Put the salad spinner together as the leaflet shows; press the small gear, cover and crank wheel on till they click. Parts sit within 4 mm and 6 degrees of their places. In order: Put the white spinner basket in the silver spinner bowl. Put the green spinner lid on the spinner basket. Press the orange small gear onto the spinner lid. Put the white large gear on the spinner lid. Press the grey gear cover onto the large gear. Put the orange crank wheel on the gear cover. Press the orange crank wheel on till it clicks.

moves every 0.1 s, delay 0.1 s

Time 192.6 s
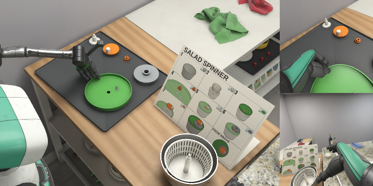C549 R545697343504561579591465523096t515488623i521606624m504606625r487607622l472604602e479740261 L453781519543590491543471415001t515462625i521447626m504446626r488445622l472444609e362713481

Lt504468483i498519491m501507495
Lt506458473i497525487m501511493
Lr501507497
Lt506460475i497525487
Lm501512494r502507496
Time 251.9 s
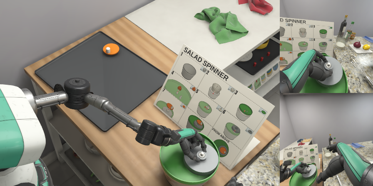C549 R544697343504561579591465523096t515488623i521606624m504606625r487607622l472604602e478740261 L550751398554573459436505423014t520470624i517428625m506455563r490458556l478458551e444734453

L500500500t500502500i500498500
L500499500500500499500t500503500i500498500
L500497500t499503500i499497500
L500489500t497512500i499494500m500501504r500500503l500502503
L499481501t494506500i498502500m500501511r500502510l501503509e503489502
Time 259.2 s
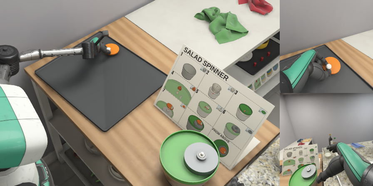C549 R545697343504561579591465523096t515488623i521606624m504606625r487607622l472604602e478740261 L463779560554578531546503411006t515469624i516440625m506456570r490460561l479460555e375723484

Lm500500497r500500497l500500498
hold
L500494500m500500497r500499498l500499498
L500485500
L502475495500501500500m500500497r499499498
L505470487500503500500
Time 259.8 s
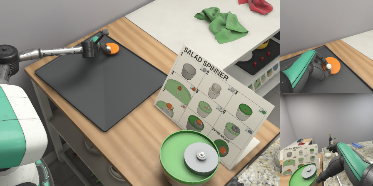C549 R545697343504561579591465523096t515488623i521606624m504606625r487607622l472604602e478740261 L463776560554578531546503411006t515469624i516440625m506456565r491459558l479460552e374722484

L510470476500505500500m500499498r499499499l500499499
L515475465500508500500
L518481456500510500500
L520486452500511500500
L520488451500512500500
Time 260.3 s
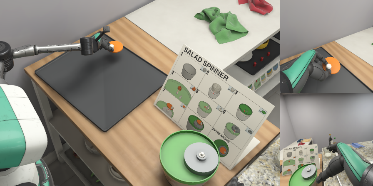C549 R545697343504561579591465523096t515488623i521606624m504606625r487607622l472604602e478740261 L469762546557578525537503407006t515468624i516440625m506455562r490458556l478458551e370718483

L520489451499512500500
L520488451499511500500
L521488451500511500500
L521489451500512501500
L521489451500512501500
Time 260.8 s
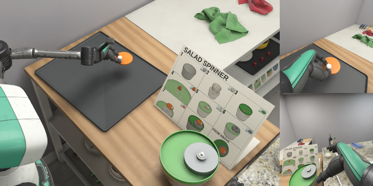C549 R545697343504561579591465523096t515488623i521606624m504606625r487607622l472604602e478740261 L479756520561578514518504402006t515468624i516440625m506455562r490458556l478458551e369717483

L521488451499511500500
L521488451499511500500e514503503
L521488451500511500500
L521487452500511500500
L521488452500511500500
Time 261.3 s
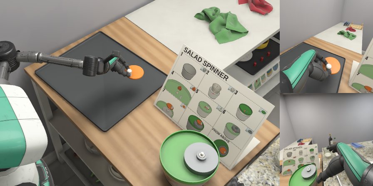C549 R545697343504561579591465523096t515488623i521606624m504606625r487607622l472604602e479740261 L490750494562579502498504400006t515468624i516440625m506455562r490458556l478458551e376719484

L521488451500512500500
L521488451500512500500
L521487451499511500500
L521488451500511500500
L521488451500511500500e535505496
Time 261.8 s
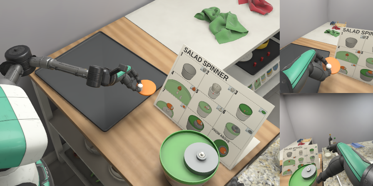C549 R545697343504561579591465523096t515488623i521606624m504606625r487607622l472604602e479740261 L501744468561579489478503402006t515468624i516440625m506455562r490458556l478458551e390725485

L521488451500511500500e536503494
L521487451500511499500e537502491
L522489451500511499500e538503489
L522490452500510500500e540502486
L524492453500510500500e540501484
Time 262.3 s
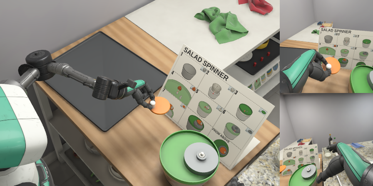C549 R545697343504561579591465523096t515488623i521606624m504606625r487607622l472604602e478740261 L512738442558578478460504409006t515468624i516440625m506455562r490458556l478458551e409727481

L526492453499511500500e538500482
L527495454499512500500e536500480
L528497456500512500500e533500479
L527500461500511499500e528500480
L524501468500509499500e523499482
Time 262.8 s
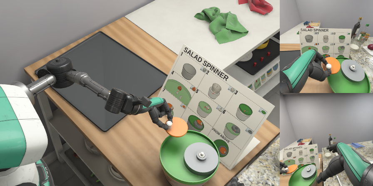C549 R545697343504561579591465523096t515488623i521606624m504606625r487607622l472604602e479740261 L525735418551579466442503418006t515468624i516440625m506455562r490458556l478458551e429727471

L516501479500505499500
L507501491
hold
hold
hold
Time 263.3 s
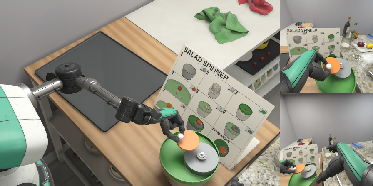C549 R545697343504561579591465523096t515488623i521606624m504606625r487607622l472604602e479740261 L532736408549579462436503423006t515468624i516440625m506455562r490458556l478458551e436727466

L500499500
hold
hold
hold
L510501493499500499500
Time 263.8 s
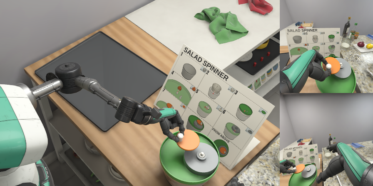C549 R545697343504561579591465523096t515488623i521606624m504606625r487607622l472604602e478740261 L532735408549578462436503423006t515468624i516440625m506455562r490458556l478458551e436727466

L520501486498500498500
L524502482497501497500
L522502483498500497500
L517504487498500497500
L511505492
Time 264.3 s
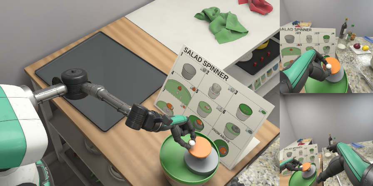C549 R545697343504561579591465523096t515488623i521606624m504606625r487607622l472604602e479740261 L542737401552576460436503424006t515468624i516440625m506455562r490458556l478458551e442728459

L505504497
hold
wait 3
L500500500
L500502500
L500504500
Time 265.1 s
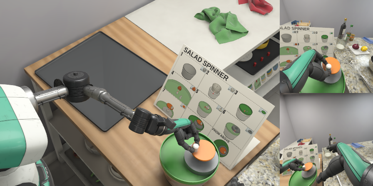C549 R545697343504561579591465523096t515488623i521606624m504606625r487607622l472604602e478740261 L544738399553574459436503424006t515468624i516440625m506455562r490458556l478458551e444729457

L499505501e498500502
L499505501e498499502
L500505500500500499500
L500505500
L500505500
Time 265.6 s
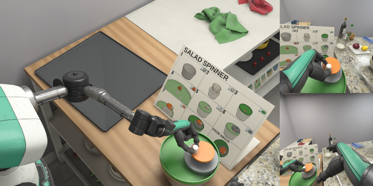C549 R545697343504561579591465523096t515488623i521606624m504606625r487607622l472604602e478740261 L544740399553574459436503424006t515468624i516440625m506455562r490458556l478458551e443729457

L500505500
L500499500
L500499500
hold
hold
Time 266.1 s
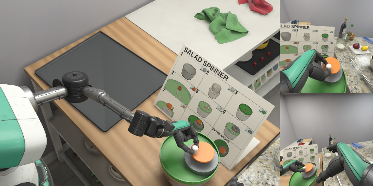C549 R545697343504561579591465523096t515488623i521606624m504606625r487607622l472604602e478740261 L544741399553574459436504424006t515468624i516440625m506455562r490458556l478458551e443730457

hold
hold
Lt502484495i503515495r500499500
Lt500494498i501506498
Lt500501500i500499500r500501500
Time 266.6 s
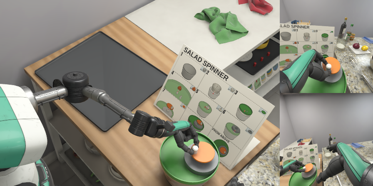C549 R545697343504561579591465523096t515488623i521606624m504606625r487607622l472604602e478740261 L544741399553574459436504423006t515468624i516440625m506455562r490458556l478458551e443730457

Lt500501500r500501500
Lt500502500i500499500
Lt500502500i500498500
Lt500505500i500494500m500500501r500500501l500500501
Lt500510500i499489500m500501505r500500503l500501503
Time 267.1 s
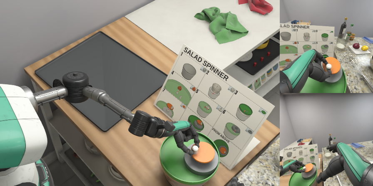C549 R545697343504561579591465523096t515488623i521606624m504606625r487607622l472604602e478740261 L544741399553574459436504424011t515472624i516437625m506455562r490458556l478458551e443730457

Lt500510500i500489500m500501506r500501504
Lm500500506r500501507l501502505
Li500497500m500500506l500500503
Lm500500505r500500504l500500503
Lr500500502
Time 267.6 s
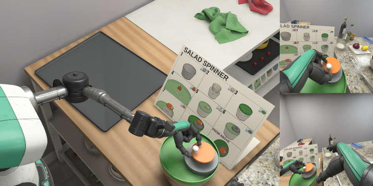C549 R545697343504561579591465523096t515488623i521606624m504606625r487607622l472604602e478740261 L544741399553574459436504424027t515482624i515425625m506456571r490460564l478460557e443730457

Li500499500m500500502l500500502
Lr500500501l501500501
L500499500
Ll501501501
hold
L500499499500499501500
L503498496504499506500
L507497493508499511500
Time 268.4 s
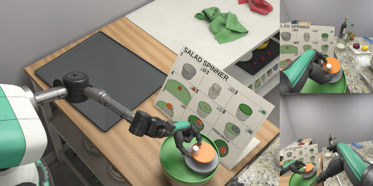C549 R545697343504561579591465523096t515488623i521606624m504606625r487607622l472604602e478740261 L544741399552575459436503423028t515483624i515424625m506456574r490460566l479461559e443730457

L509496490511500514500
L508497489511500515500
L505497489511499516500
L501498490510499515500
L499503493507499510500
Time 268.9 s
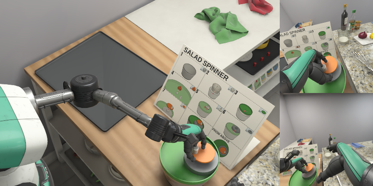C549 R545697343504561579591465523096t515488623i521606624m504606625r487607622l472604602e478740261 L547741394530592475436500423028t515483624i515424625m506456574r490460566l479461559e453720444

L499510497
L500512500
L500513501e499503502
L500516500
L501517500i499500501
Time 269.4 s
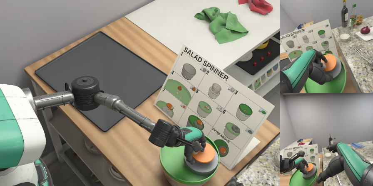C549 R544697343504561579591465523096t515488623i521606624m504606625r487607622l472604602e478740261 L546743393527594480437502423028t515483624i516424625m506456574r490460566l479461559e456718440

L501517500
Li498499501
hold
hold
L501508500499500502500i498499501
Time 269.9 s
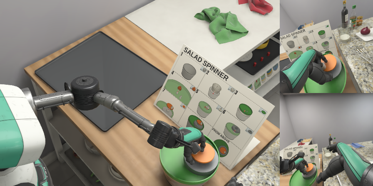C549 R544697343504561579591465523096t515488623i521606624m504606625r487607622l472604602e478740261 L546743393528594481437503423028t515483624i516425625m506456574r490460566l479461559e455718440

L500499500499500501500
L501489500499500500500i498499501
L501479501
L499469505498499499500i500501500
L499464512497499498500i501501500
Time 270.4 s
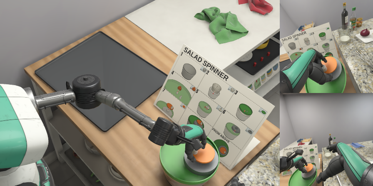C549 R545698343504561579591465523096t515488623i521606624m504606625r487607622l472604602e478740261 L547737394528594481437503423029t515483624i514423626m506456574r490460566l479461559e456716440

L501468525494498493500e491492521
L502476536490498489500e483501534
L503482545487497486500
L502484547487497486500
L502487542489497487500
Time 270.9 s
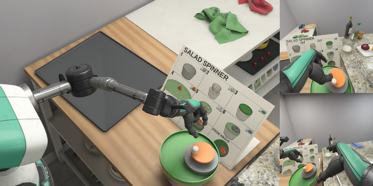C549 R545697343504561579591465523096t515488623i521606624m504606625r487607622l472604602e478740261 L548723410544584469441502420028t515483624i515423626m506456574r490460566l479461559e450715451

L502489533491498490500
L501494518495499494500
L500498506
hold
hold
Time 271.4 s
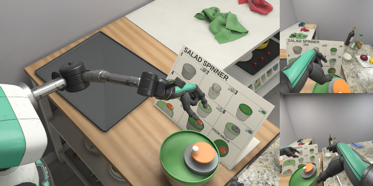C549 R545697343504561579591465523096t515488623i521606624m504606625r487607622l472604602e478740261 L549719421555574462443500418028t515483624i515423626m506456574r490460566l479461559e442720461

L500500500
hold
hold
hold
hold
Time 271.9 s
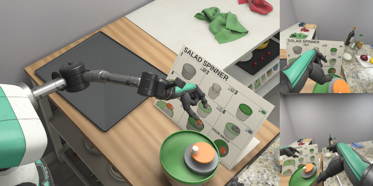C549 R545697343504561579591465523096t515488623i521606624m504606625r487607622l472604602e478740261 L549719421555574462443500418028t515483624i515423626m506456574r490460566l479461559e442720461

hold
hold
hold
hold
hold
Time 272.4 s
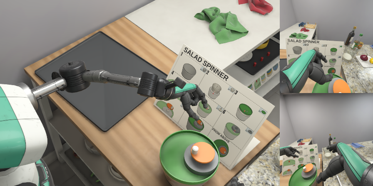C549 R545697343504561579591465523096t515488623i521606624m504606625r487607622l472604602e478740261 L549719421555575462443500418028t515483624i515423626m506456574r490460566l479461559e443720461

done
